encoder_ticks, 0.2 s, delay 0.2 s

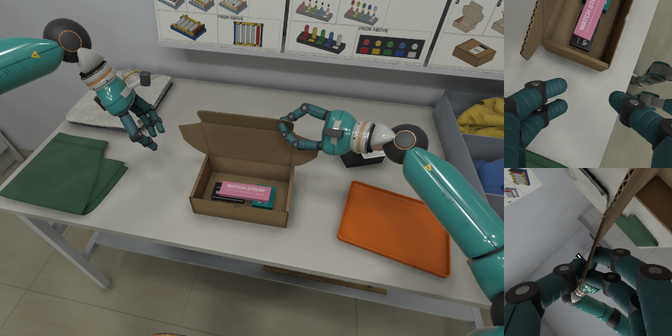R joints 77 67 -37 93 -48 42 -13, 610 -94 1063, 31 93 -22, -64 2 -77, 0, tips 0 -8 145, 12 11 147, -12 3 145. L joints 122 77 -84 88 -53 79 -123, 548 200 1029, 1 -43 -90, -94 -32 14, 40, tips 0 29 146, 12 -28 147, -12 -28 147. Torso joints 404. Base. Camera 124 -123 1477, 64 14 -76, 21 -98 -1
2927,2815,1624,3112,1507,2524,1896,0,0,-8,145,12,11,147,-12,3,145,3439,2929,1089,3047,1445,2943,643,40,0,29,146,12,-28,147,-12,-28,147,404,0,0,2048

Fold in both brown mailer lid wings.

2742,2744,1780,3196,1457,2447,1515,0,0,18,130,12,-13,136,-12,-9,139,3439,2929,1089,3047,1444,2944,643,40,0,29,146,12,-28,147,-12,-27,147,404,0,0,2048
